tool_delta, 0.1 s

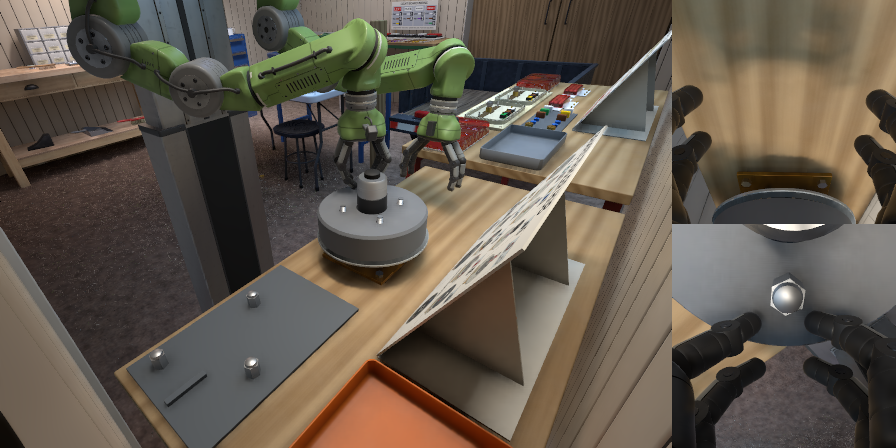R 39 327 710, 0 100 0, -98 0 -20, 28, tips 19 -22 147, 18 22 147, -18 22 146, -18 -22 146. L 210 373 800, -12 99 -12, 75 1 -66, 110, tips 19 63 147, 18 -63 146, -18 -63 147, -18 62 147. Base. Camera 450, -3 53 85, 100 5 0

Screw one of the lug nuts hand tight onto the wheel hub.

R501498500500500505501t500500500i500500500m500501500r500499500 L500501500500500500501i500500500m500500500r500500500 B500500500
